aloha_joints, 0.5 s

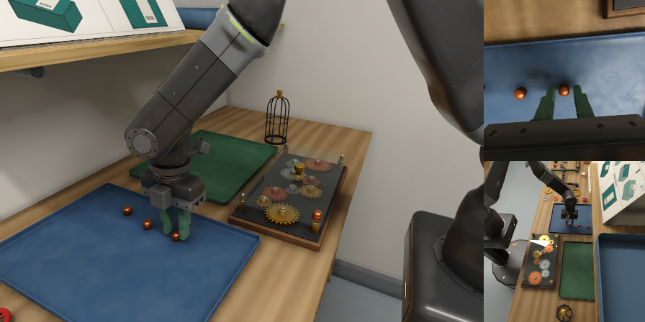R joints -18 54 84 0 42 108, 577 99 29, 0 0 -100, -100 0 0, 28. Torso joints 465. Camera 263 483 428, 38 -81 -45, -90 -44 4
[-0.314, 0.950, 1.468, -0.001, 0.725, 1.890, 0.25, 0.465]

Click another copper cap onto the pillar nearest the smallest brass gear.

[-0.315, 0.951, 1.475, -0.004, 0.708, 1.893, 0.00, 0.465]
